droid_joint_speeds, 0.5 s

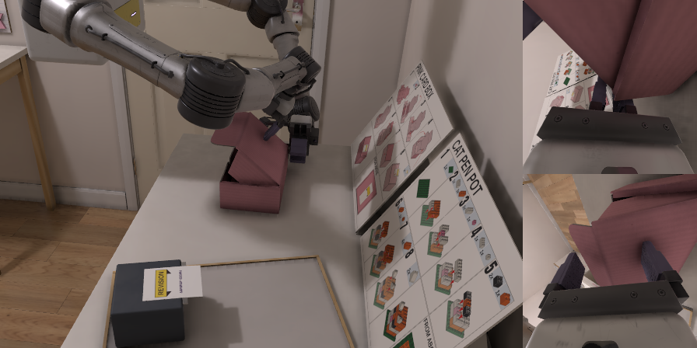R joints 72 27 -90 96 108 -96 -19, 406 -79 957, -60 2 -80, 80 -2 -60, 91. L joints 76 14 -132 72 -134 -39 120, 521 -52 860, -1 -97 -26, 0 26 -97, 14. Torso joints 469. Base. Camera 547 -1199 1473, -9 86 -51, 99 12 3

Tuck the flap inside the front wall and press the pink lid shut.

[0.04, 0.10, -0.08, 0.46, -0.60, 0.27, 0.32, 0.09, 0.00, 0.01, 0.00, 0.04, 0.00, 0.01, -0.02, 0.85, 0.000, 0.000, 0.000, 0.000]
